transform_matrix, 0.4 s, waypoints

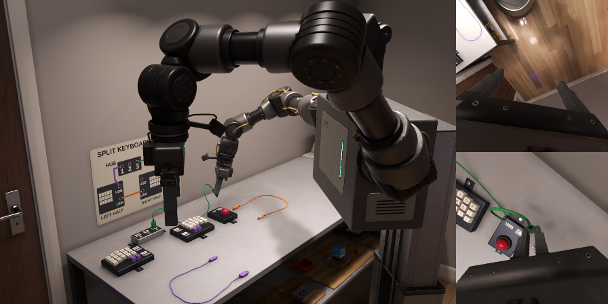R 409 -664 90, 25 0 -97, 1 -100 1, 12. L 534 347 495, 0 0 -100, 0 100 0, 110. Base. Camera 487 1058 816, -7 -95 -30, -100 7 0
right matrix: 0.969 0.015 0.245 0.409 0.016 -1.000 -0.004 -0.664 0.245 0.008 -0.969 0.090; gripper: 0.012
left matrix: -1.000 0.000 -0.001 0.534 0.000 1.000 0.000 0.347 0.001 0.000 -1.000 0.495; gripper: 0.110
base: 0.000 0.000 0.000

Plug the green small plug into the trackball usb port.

right matrix: 0.735 -0.483 0.476 0.404 -0.402 -0.875 -0.268 -0.633 0.546 0.006 -0.838 0.083; gripper: 0.000
left matrix: -1.000 -0.001 -0.001 0.534 -0.001 1.000 0.000 0.348 0.001 0.000 -1.000 0.494
